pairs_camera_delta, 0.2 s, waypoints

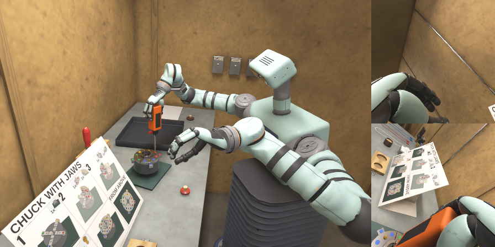R -131 -26 1015, -10 93 35, -68 19 -71, 35, tips 13 8 104, 18 56 106, 2 55 106. L -21 73 545, -78 62 -8, 41 60 69, 20, tips 13 -23 105, 17 -56 105, 3 -55 105. Base. Camera 678, 6 -91 -41

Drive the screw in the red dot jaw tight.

R: position x=+1 y=+3 z=+1 rotation rx=+0.0 ry=+0.0 rz=+0.0 grip=-15 thumb thumb_x=+4 thumb_y=+43 thumb_z=-13 index index_x=-2 index_y=-28 index_z=-13 middle middle_x=+3 middle_y=-20 middle_z=-10 | L: position x=+0 y=+0 z=+0 grip=+1 thumb thumb_x=+0 thumb_y=+0 thumb_z=+0 | base forward=+0 left=+0 turn_left=+0.0
